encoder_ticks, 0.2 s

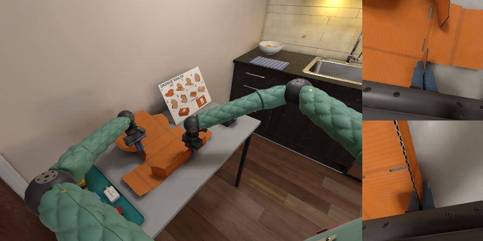R joints 89 25 -108 95 87 -71 -41, 778 0 25, 0 0 -100, -92 -38 0, 3. L joints 86 38 -100 73 -70 90 -124, 871 263 67, -37 -15 -92, -38 92 0, 2. Torso joints 671. Base. Camera 130 330 816, 73 -31 -61, -41 -91 -4
3060,2330,819,3130,3033,1237,1577,3,3024,2477,909,2878,1251,3068,633,2,671,0,0,2048

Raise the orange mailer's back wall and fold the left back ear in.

3062,2329,819,3129,3035,1234,1581,0,3054,2513,882,2991,1148,2978,708,0,668,0,0,2048
